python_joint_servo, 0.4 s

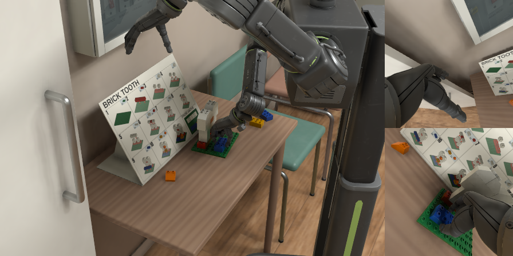R joints 33 57 -107 115 -15 -72 121, 288 -251 27, -1 -2 -100, 95 -30 0, 15, tips 13 20 104, 12 58 105, 5 37 57, -9 35 50, -18 34 46. L joints 138 28 -116 117 90 -68 86, 471 53 518, 0 0 -100, -100 0 0, 81, tips 13 10 103, 18 -89 104, 3 -90 105, -11 -90 102, -24 -88 86. Torso joints 814. Base. Camera 258 1225 1058, 7 -83 -55, -100 -9 0
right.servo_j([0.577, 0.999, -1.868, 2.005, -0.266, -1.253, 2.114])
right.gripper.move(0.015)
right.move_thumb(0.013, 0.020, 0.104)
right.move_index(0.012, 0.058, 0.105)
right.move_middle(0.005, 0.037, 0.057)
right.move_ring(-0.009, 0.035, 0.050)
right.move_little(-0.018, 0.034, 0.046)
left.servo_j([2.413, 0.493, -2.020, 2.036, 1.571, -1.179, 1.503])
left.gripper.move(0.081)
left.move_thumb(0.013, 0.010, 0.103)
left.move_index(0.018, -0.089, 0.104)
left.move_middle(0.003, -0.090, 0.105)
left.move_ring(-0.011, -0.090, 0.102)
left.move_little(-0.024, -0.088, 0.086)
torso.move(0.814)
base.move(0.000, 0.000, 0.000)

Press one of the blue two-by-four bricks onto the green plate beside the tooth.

right.servo_j([0.558, 0.965, -1.863, 1.935, -0.273, -1.221, 2.132])
right.gripper.move(0.000)
right.move_thumb(0.019, 0.061, 0.084)
right.move_index(0.020, 0.020, 0.085)
right.move_middle(0.005, 0.037, 0.054)
right.move_ring(-0.009, 0.036, 0.048)
right.move_little(-0.018, 0.035, 0.043)
left.servo_j([2.408, 0.487, -2.021, 2.023, 1.573, -1.177, 1.496])
